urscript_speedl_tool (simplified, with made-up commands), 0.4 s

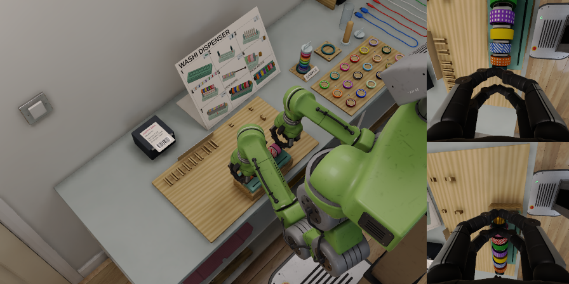R 179 1332 849, -11 99 10, 68 14 -72, 0, tips 19 -5 146, 18 8 146, -18 6 143, -18 -7 144. L 32 1326 711, -10 99 10, 68 14 -72, 0, tips 18 1 144, 18 -7 145, -18 -5 147, -18 4 146. Base. Camera 1462, -4 84 54, 100 5 0

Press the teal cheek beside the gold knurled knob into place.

right: speedl(in_tool([-0.001, -0.004, -0.012, 0.01, -0.02, 0.00]), a=5)
right: rq_move(255)
right: set_thumb([0.000, 0.000, 0.000])
right: set_index([0.000, 0.000, 0.000])
right: set_middle([0.000, 0.000, 0.000])
right: set_ring([0.000, 0.000, 0.000])
left: speedl(in_tool([0.000, -0.001, 0.001, 0.00, 0.00, 0.00]), a=5)
left: rq_move(255)
left: set_thumb([0.002, 0.008, 0.002])
left: set_index([0.000, -0.006, 0.003])
left: set_middle([0.000, -0.004, 0.001])
left: set_ring([0.000, 0.005, 0.003])
set_base([0.000, 0.000, 0.000])
